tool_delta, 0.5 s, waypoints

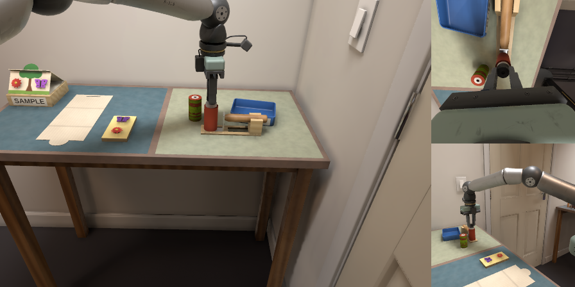R 2 354 781, 1 100 0, 15 0 -99, 25. Base. Camera 466, 2 55 84, 100 -4 0

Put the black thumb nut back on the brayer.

R502501501500500628475 B500500500
